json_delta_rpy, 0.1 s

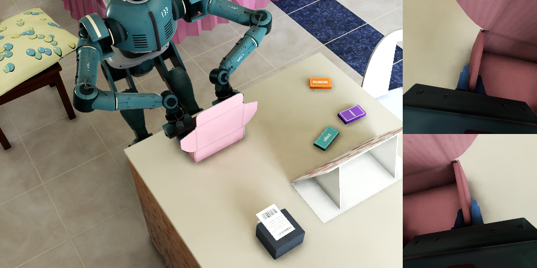R 528 -100 23, 49 1 -87, 1 -100 0, 9. L 530 120 23, 49 1 -87, 2 -100 0, 9. Base. Camera 1572 -580 1536, -55 29 -78, 52 86 -5

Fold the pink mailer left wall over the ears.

{"right": {"grip": 0.07}, "left": {"grip": 0.07}}
